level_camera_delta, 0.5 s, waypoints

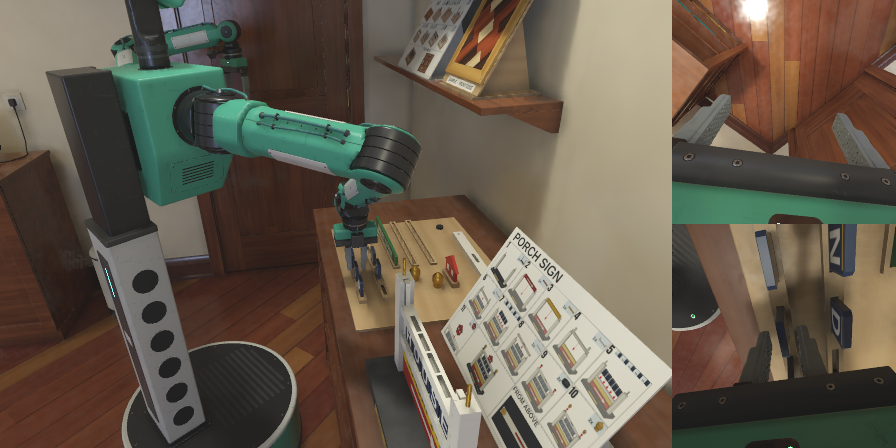R 24 643 1041, 0 100 0, 99 0 12, 28. L -377 272 1685, 0 100 0, -67 0 74, 110. Base. Camera 705, -2 44 90, 100 5 0

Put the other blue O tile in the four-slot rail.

R501505500500501500472 L500500500 B500500500
